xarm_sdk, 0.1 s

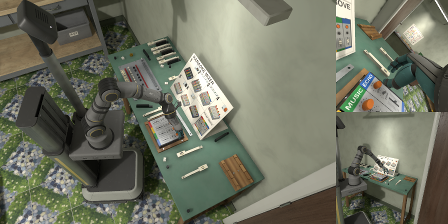R 498 -15 90, 9 -20 -98, 38 -90 22, 27, tips 12 19 104, 20 59 106, 6 60 106. Base. Camera 401 -559 1247, 3 51 -86, 100 -5 1
arm.set_servo_cartesian([498.0, -15.3, 89.8, 167.2, -0.4, 22.8])
arm.set_gripper_position(288)
arm.move_thumb(12.2, 19.5, 104.3)
arm.move_index(20.0, 59.0, 105.6)
arm.move_middle(5.7, 59.7, 105.6)
base.move(0.0, 0.0, 0.0)

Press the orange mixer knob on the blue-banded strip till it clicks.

arm.set_servo_cartesian([498.2, -15.4, 89.7, 167.1, -0.5, 22.8])
arm.move_thumb(12.4, 18.7, 104.3)
arm.move_index(20.0, 59.2, 105.6)
base.move(0.1, -0.2, 0.0)
